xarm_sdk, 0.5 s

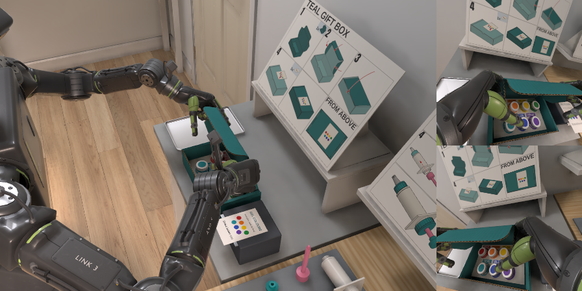R 545 -79 153, 6 79 -61, 98 -15 -10, 62, tips 15 -7 125, 15 97 126, 6 44 75, -10 40 66, -21 39 60. L 542 85 151, 6 -80 -60, -98 -15 10, 63, tips 15 7 125, 15 -99 126, 6 -44 74, -10 -40 66, -21 -39 60. Base. Camera 227 -794 951, 26 68 -68, 93 -36 -1
right.set_servo_cartesian([544.7, -79.4, 152.6, -170.9, -51.8, 74.2])
right.set_gripper_position(550)
right.move_thumb(15.1, -6.9, 124.6)
right.move_index(15.3, 96.7, 126.4)
right.move_middle(6.0, 43.6, 74.5)
right.move_ring(-9.9, 40.5, 66.1)
right.move_little(-21.4, 39.1, 59.5)
left.set_servo_cartesian([541.7, 84.6, 151.4, 170.7, -52.4, -74.1])
left.set_gripper_position(558)
left.move_thumb(15.2, 6.8, 124.6)
left.move_index(15.2, -98.6, 125.9)
left.move_middle(6.1, -43.9, 74.2)
left.move_ring(-9.8, -40.1, 66.0)
left.move_little(-21.5, -39.1, 59.7)
base.move(0.0, 0.0, 0.0)

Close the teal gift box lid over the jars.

right.set_servo_cartesian([520.9, -76.2, 121.9, -197.1, -52.1, 95.0])
right.set_gripper_position(575)
right.move_thumb(15.1, -7.3, 124.3)
right.move_index(14.9, 106.6, 121.8)
right.move_middle(6.1, 43.7, 75.6)
right.move_ring(-10.0, 40.7, 66.1)
right.move_little(-21.2, 39.0, 59.0)
left.set_servo_cartesian([519.6, 82.6, 122.0, 198.3, -52.1, -96.3])
left.set_gripper_position(557)
left.move_thumb(15.1, 7.3, 124.2)
left.move_index(14.5, -100.2, 124.8)
left.move_middle(5.8, -43.6, 75.2)
left.move_ring(-9.9, -39.6, 66.4)
left.move_little(-21.3, -39.1, 59.8)
base.move(0.1, 0.0, 0.0)
